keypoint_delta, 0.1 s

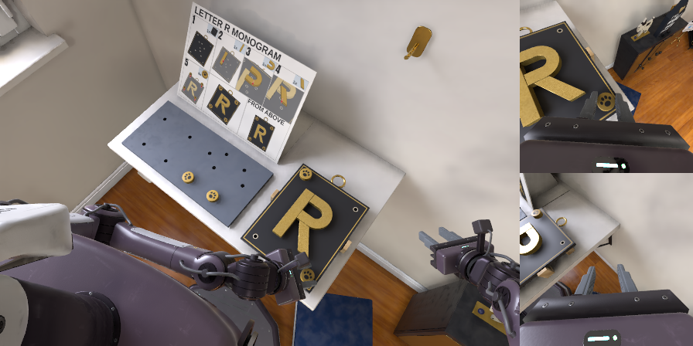R 394 803 223, -14 74 65, 98 0 20, 40. L 99 852 140, 63 76 16, 25 -1 -97, 32. Base. Camera 906, -2 90 44, 100 2 0

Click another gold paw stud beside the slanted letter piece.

R500500500 L500502500491501531507500470 B500500500
